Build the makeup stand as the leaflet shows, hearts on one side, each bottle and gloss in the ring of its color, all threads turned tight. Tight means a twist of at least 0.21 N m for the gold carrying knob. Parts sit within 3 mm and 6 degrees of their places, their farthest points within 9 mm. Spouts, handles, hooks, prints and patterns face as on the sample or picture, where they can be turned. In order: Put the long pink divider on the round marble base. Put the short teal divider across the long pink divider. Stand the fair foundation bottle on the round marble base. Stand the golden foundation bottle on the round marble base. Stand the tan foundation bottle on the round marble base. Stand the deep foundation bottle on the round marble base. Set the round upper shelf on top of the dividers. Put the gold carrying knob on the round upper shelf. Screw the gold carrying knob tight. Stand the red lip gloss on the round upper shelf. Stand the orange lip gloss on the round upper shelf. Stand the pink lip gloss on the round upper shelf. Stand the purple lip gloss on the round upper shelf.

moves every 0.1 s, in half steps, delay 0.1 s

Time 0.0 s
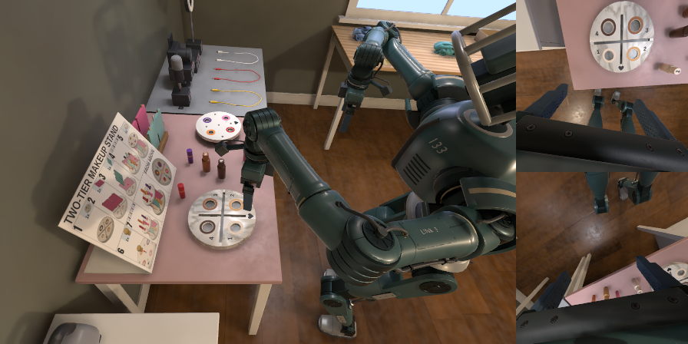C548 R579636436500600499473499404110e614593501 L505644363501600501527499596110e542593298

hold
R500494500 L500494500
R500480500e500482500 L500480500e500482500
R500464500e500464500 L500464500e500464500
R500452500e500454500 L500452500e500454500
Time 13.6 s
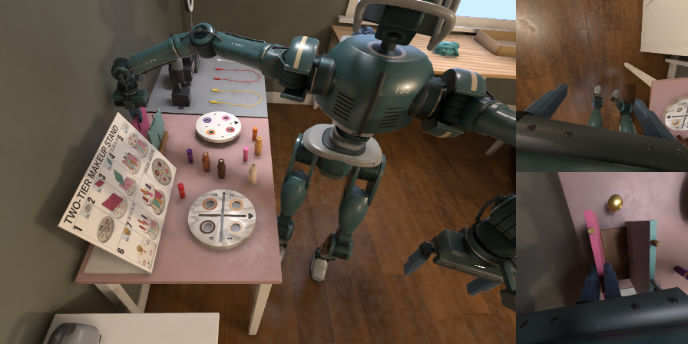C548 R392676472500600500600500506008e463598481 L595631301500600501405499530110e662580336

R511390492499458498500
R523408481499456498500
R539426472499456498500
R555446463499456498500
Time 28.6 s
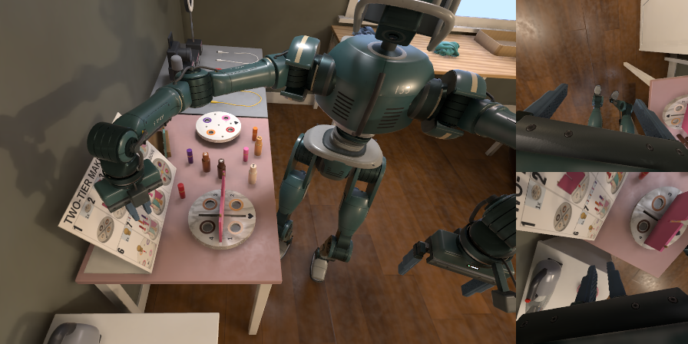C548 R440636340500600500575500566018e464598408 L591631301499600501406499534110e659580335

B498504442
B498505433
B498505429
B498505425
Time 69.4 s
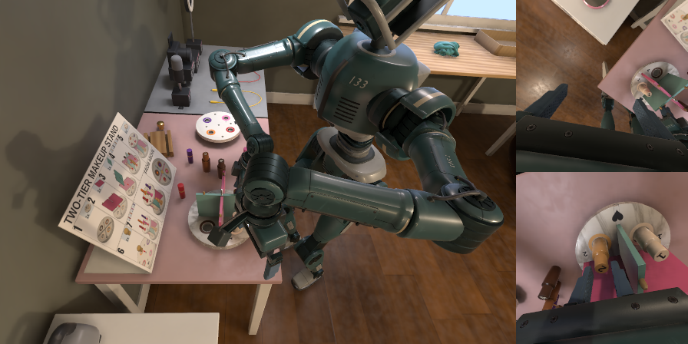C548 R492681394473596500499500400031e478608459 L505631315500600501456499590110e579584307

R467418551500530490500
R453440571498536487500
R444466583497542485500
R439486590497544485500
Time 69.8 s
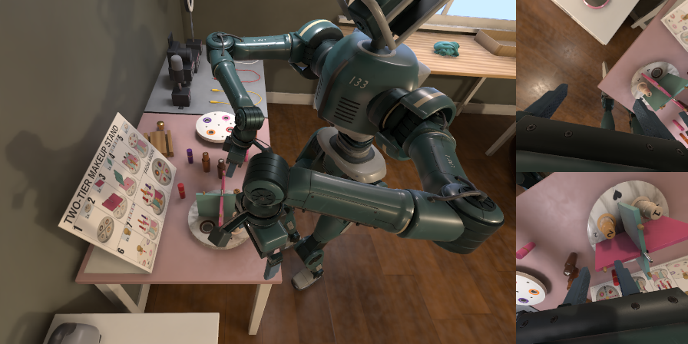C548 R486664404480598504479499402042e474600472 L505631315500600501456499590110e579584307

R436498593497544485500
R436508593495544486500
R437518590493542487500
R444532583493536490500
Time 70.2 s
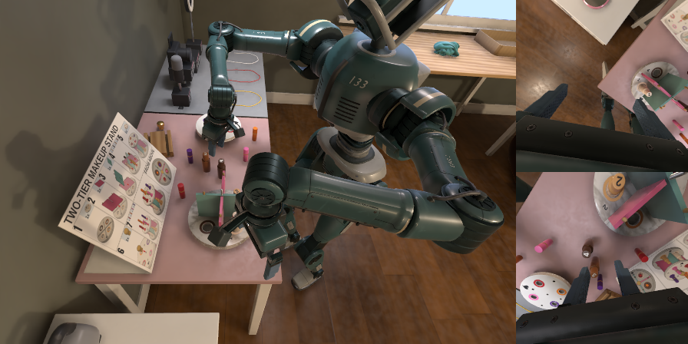C548 R474662420491599505452500412042e475601494 L505631315500600501456499590110e579584307

R455552567494530492500
R469562542496520495500
R484554522498512497500
R495538506
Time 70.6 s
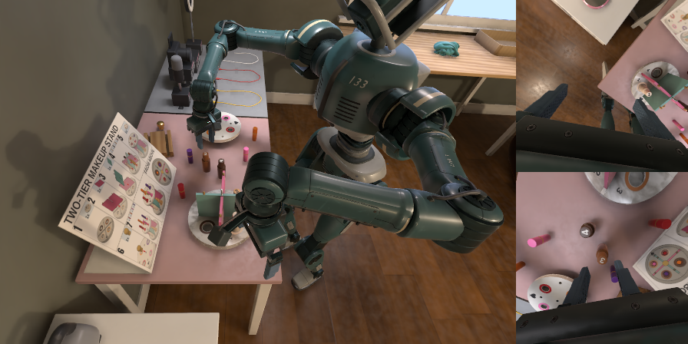C548 R463672437500600501431500428042e478605508 L505631315500600501456499590110e579584307

R500518500
hold
hold
hold
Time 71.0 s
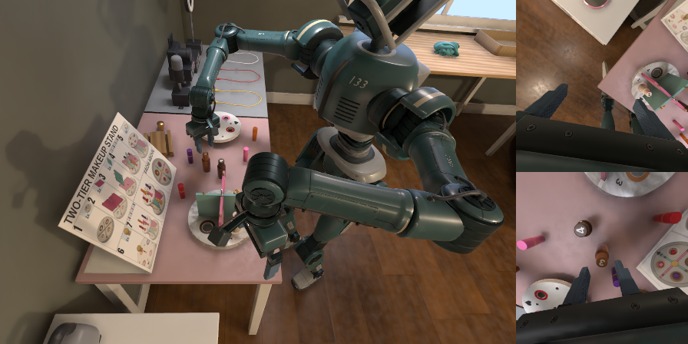C548 R462678438500600500429500429042e479607509 L505631315500600501456499590110e579584307

R501514502
R501528502
R501540502
R500542500e499512491
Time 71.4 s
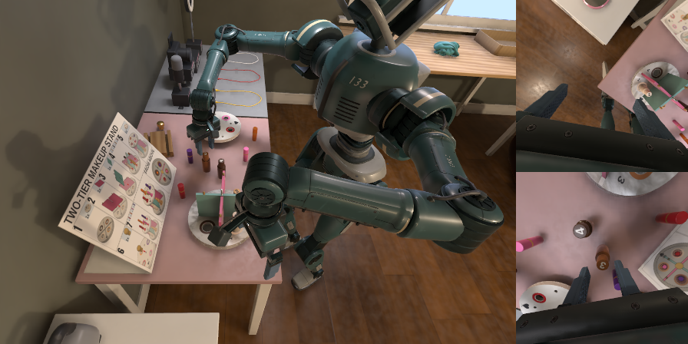C548 R462681438500600500429500429042e479609508 L505631315500600501456499590110e579584307

R500536500e499506496
R500526500
R500514500
hold
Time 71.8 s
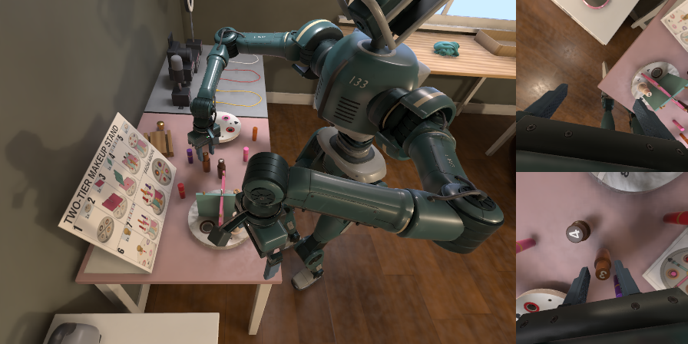C548 R462688438500600500429501429042e479611507 L505631315500600501456499590110e579584307

R500500500
R500500500500500500474
hold
hold
hold
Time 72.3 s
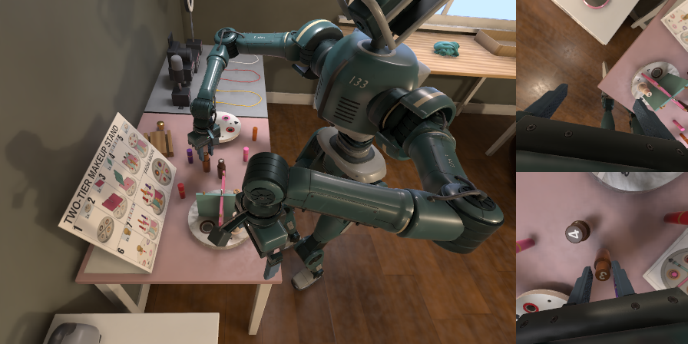C548 R462689438500600500429500429033e479611507 L505631315500600501456499590110e579584307

hold
hold
R500500500500500500492
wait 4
R500486497
R501470492
R505460466
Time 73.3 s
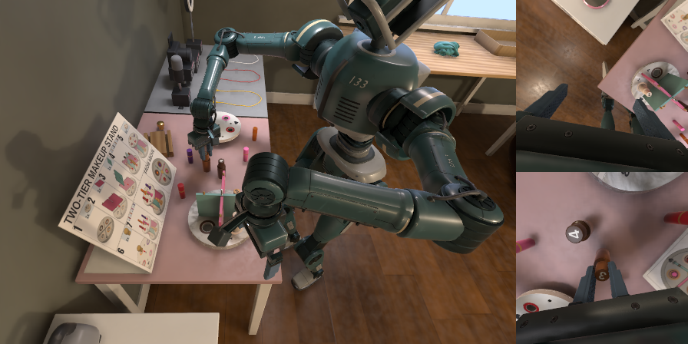C548 R462688438500600500429501429022e479611507 L505631315500600501456499590110e579584307

R510460439
R515466418
R515470408
R517476404498500501500
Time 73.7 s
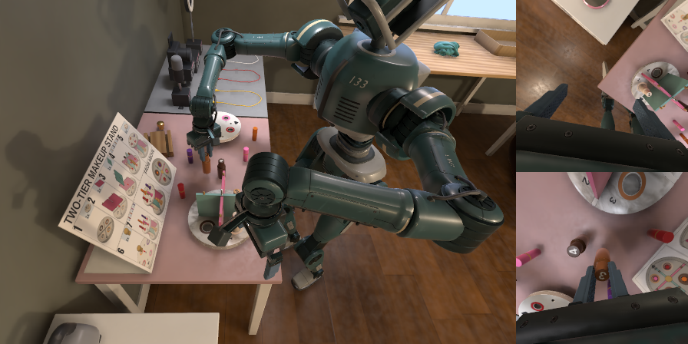C548 R464680427500600501429501429022e476609498 L505631315500600501456499590110e579584307

R516480402
R517484401
R517490407
R515502425
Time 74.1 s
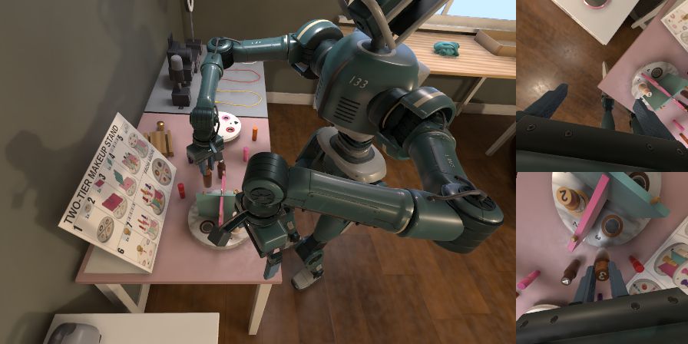C548 R468675406500600500429500429022e474609479 L505631315500600501456499590110e579584307

R510514446
R506522471
R502524489
R500516500
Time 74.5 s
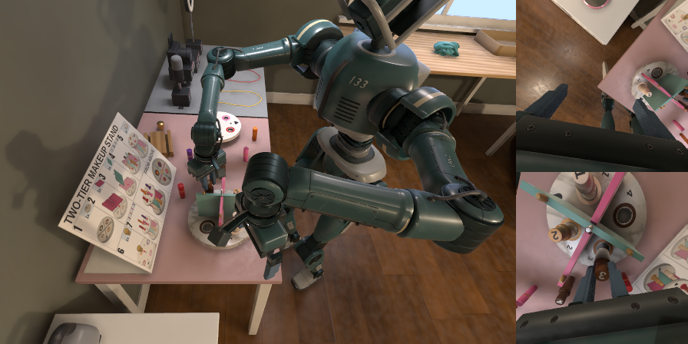C548 R470678394500600500430500429022e476611467 L505631315500600501456499590110e579584307

hold
R500500500
hold
R500502500
R500510497
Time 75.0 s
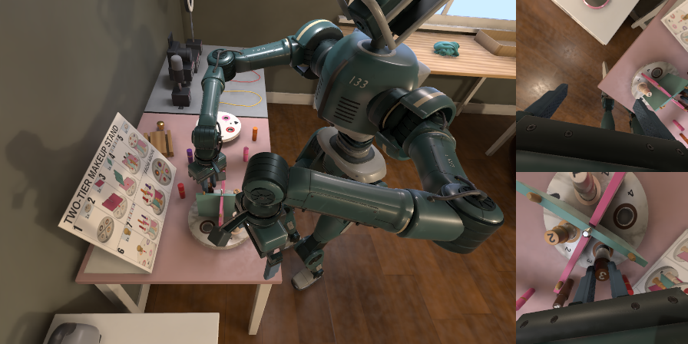C548 R470680393500600500429500429022e477612467 L505631315500600501456499590110e579584307

R502518496
R502522496
R502522499
R500520500
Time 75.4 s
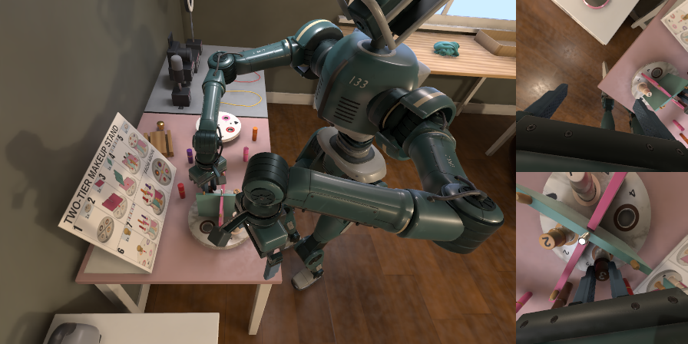C548 R471684393500600500429500429022e477614466 L505631315500600501456499590110e579584307

R500516500
R500510500
hold
hold
R500500500
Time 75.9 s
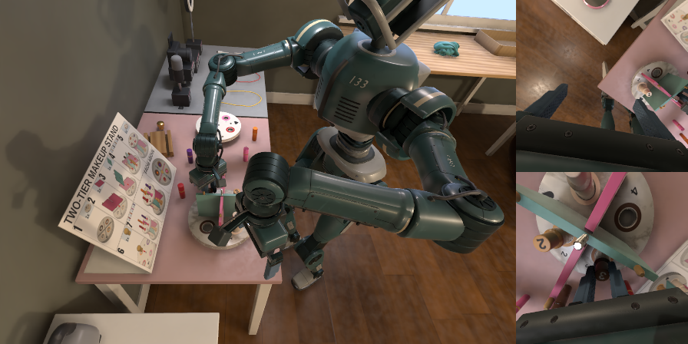C548 R470686393500600500429500429022e478615465 L505631315500600501456499590110e579584307

hold
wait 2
R500500500500500500510
R500500500500500500509
hold
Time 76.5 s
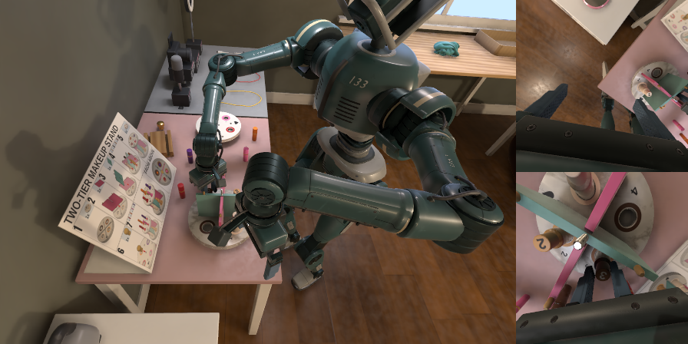C548 R470686393500600500429500429027e477615465 L505631315500600501456499590110e579584307

hold
hold
R500486500
R500470500
R492456513500502500500
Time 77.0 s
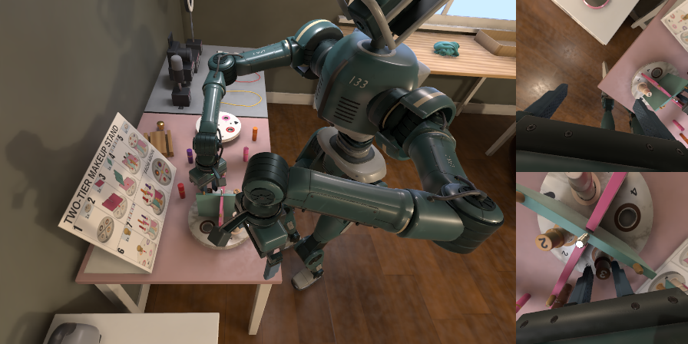C548 R470684393500600500430500429031e477615465 L505631315500600501456499590110e579584307

R482452530500506500511
R465462555500510500500
R453474578500514500500
R466482593500518500500
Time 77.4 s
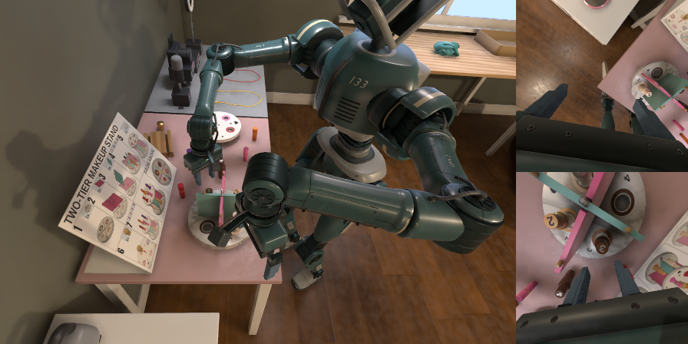C548 R465675401500600500426500433042e475610472 L505631315500600501456499590110e579584307

R490484596500520500500
R527486589502518499500
R559488578502518499500
R571500565500516500500
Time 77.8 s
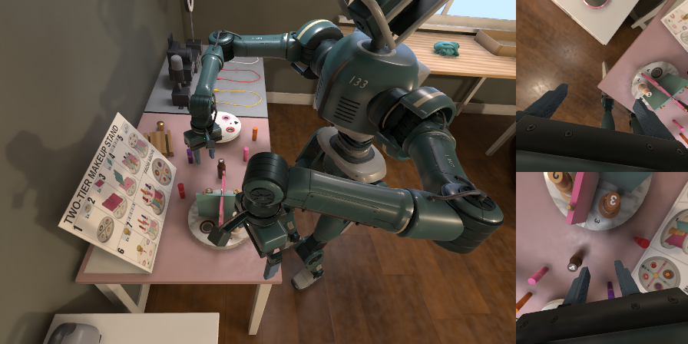C548 R466672421500600500417500444042e475607492 L505631315500600501456499590110e579584307

R565514549500512500500
R541526530502506499500
R517530513
R507524503
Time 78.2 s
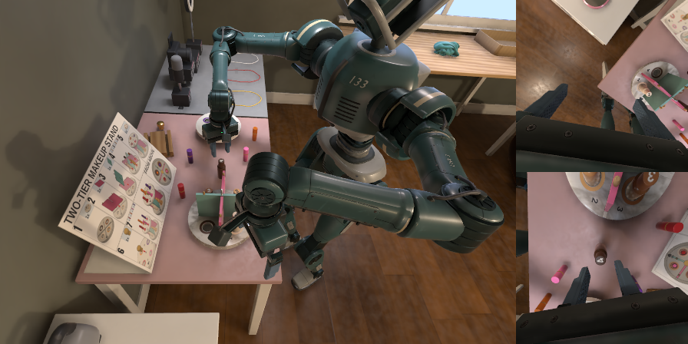C548 R477675430499600500414500450042e477608503 L505631315500600501456499590110e579584307

hold
hold
hold
R500514503
R498530504
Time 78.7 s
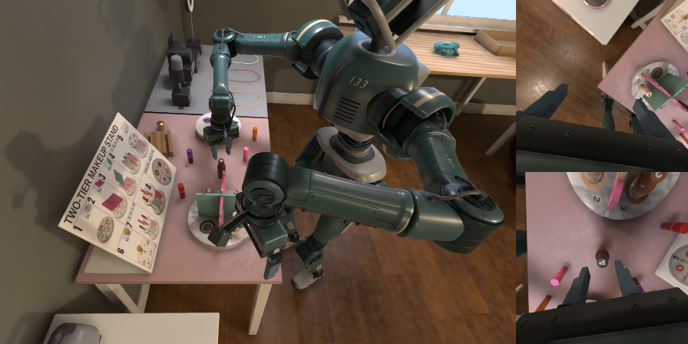C548 R478677430500600500414500450042e477610503 L505631315500600501456499590110e579584307

R498540504
R498542501
R501538502
R501530502
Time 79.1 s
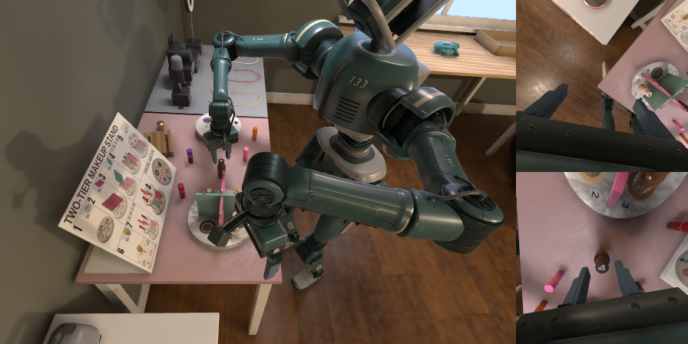C548 R477685430500600500414500450042e478613503 L505631315500600501456499590110e579584307

R500514500
hold
hold
R500500500500500500473
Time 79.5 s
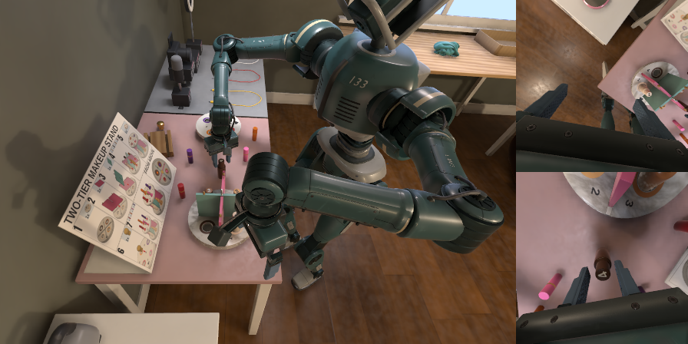C548 R477689430500600500414500450042e478615502 L505631315500600501456499590110e579584307

hold
hold
hold
hold
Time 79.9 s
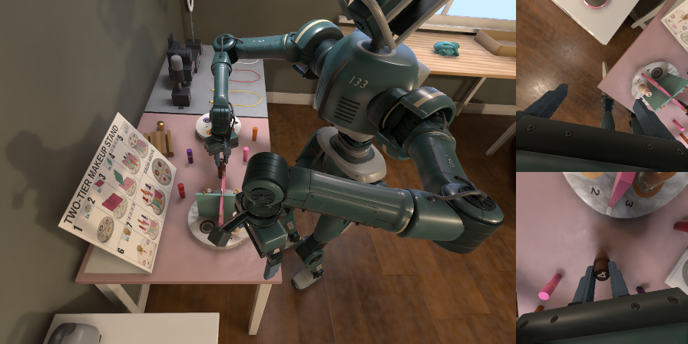C548 R477689430500600500414500450022e478615502 L505631315500600501456499590110e579584307

hold
R500500500500500500493
R500500500500500500504
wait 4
R500480500e497482502
R500458500500502500500
R497428500500506500500
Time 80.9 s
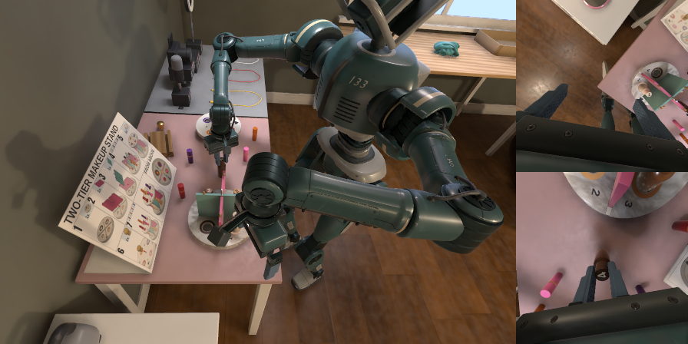C548 R477686430500600500414500450022e478614502 L505631315500600501456499590110e579584307

R499408498500508500500
R497396492500508500500
R498396484500510500500
R495400466500512500500
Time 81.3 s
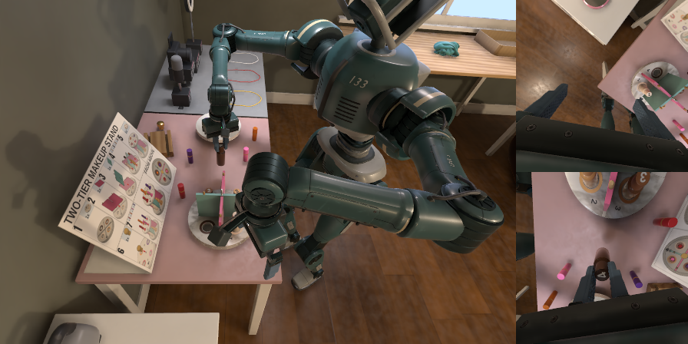C548 R477670430500600500411500454022e477606504 L505631315500600501456499590110e579584307

R494408450500514500500
R490424431500514500500
R489436417500514500500
R489452407501516502500e493470401
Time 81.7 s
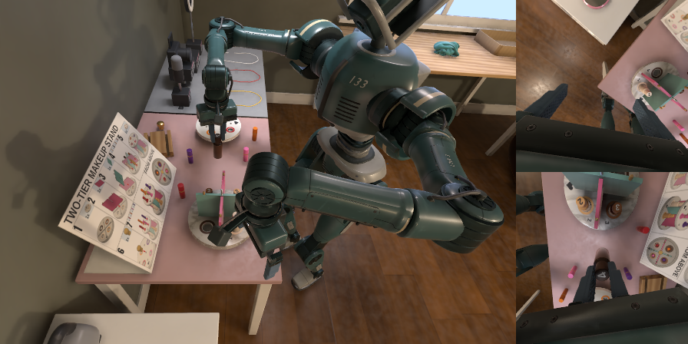C548 R476648418500600500407500464022e475598494 L505631315500600501456499590110e579584307

R489462399501516502500e500472397
R488468398498516501500e507478397
R488470398498516501500
R487476396498516501500
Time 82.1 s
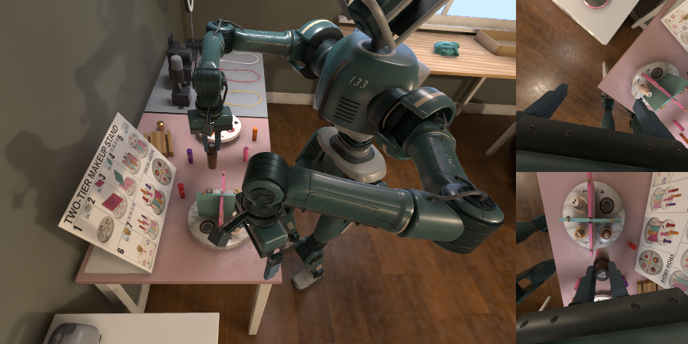C548 R473640396500600501403501475021e475593473 L505631315500600501456499590110e579584307

R486490399498516501500
R488516408498514501500
R490546421500514503500
R493578446500514503500
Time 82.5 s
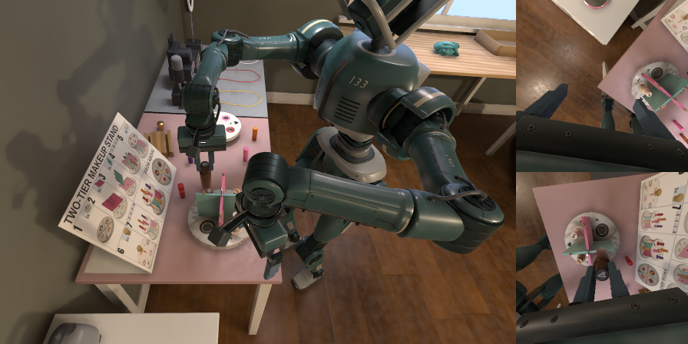C548 R471639378501600501401501485021e481591451 L505631315500600501456499590110e579584307

R493598470498512501500
R496608491498510501500
R499610498498510501500
R501602502498508501500
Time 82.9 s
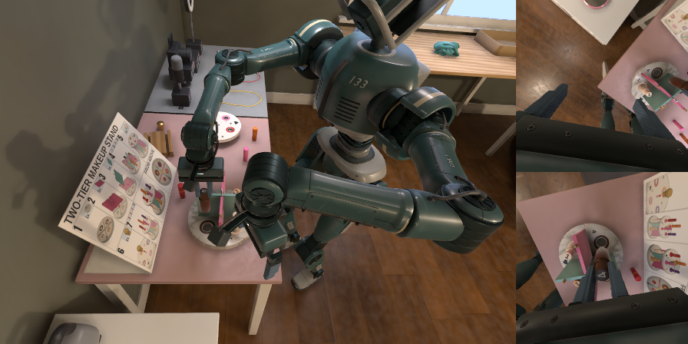C548 R470661370500600500400500495021e485601443 L505631315500600501456499590110e579584307

R501590502500506500500
R501568502
R500542500
R500520500
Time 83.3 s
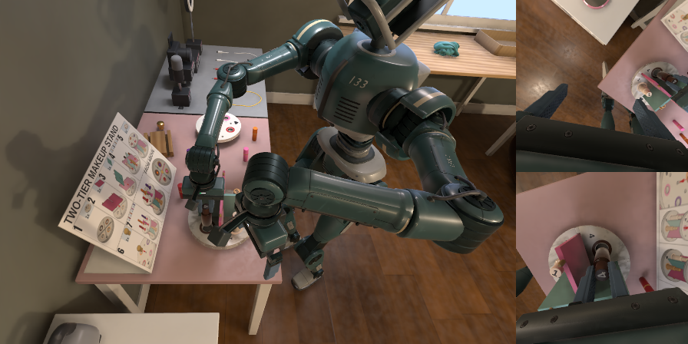C548 R470677370500600501400500499021e486611442 L505631315500600501456499590110e579584307

hold
hold
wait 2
R502510499
R502522499
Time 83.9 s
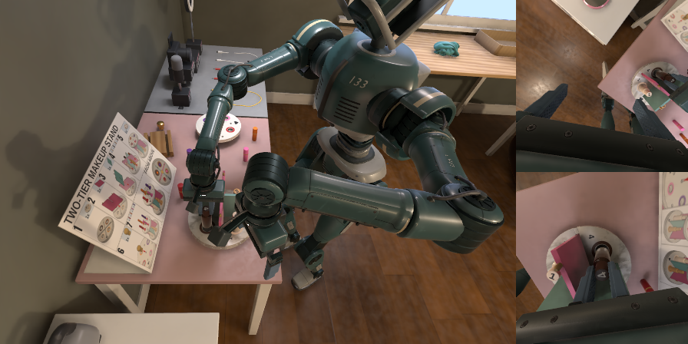C548 R470680370500600500400500499021e487612442 L505631315500600501456499590110e579584307

R502526499
R500522500
R500520500
R502518499
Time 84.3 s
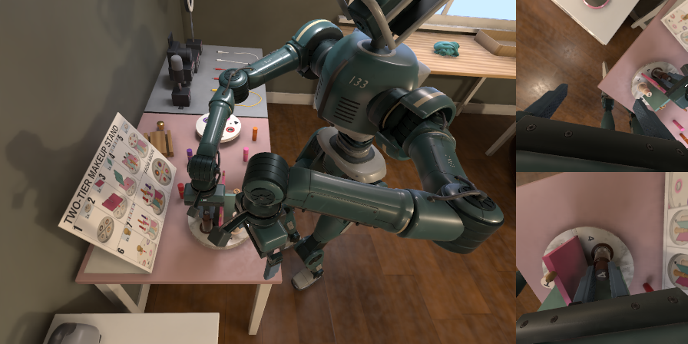C548 R471684370500600500400500499021e488614441 L505631315500600501456499590110e579584307

R502510499
R500504500
hold
hold
R500500500
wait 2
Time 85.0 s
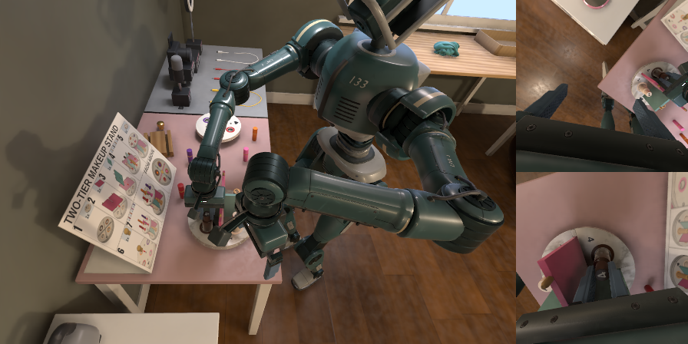C548 R471686370500600500400500499021e488616440 L505631315500600501456499590110e579584307

hold
R500500500500500500510 L506500488
R500498500 L513500473
R500482500 L520500459
R500458500 L522500452
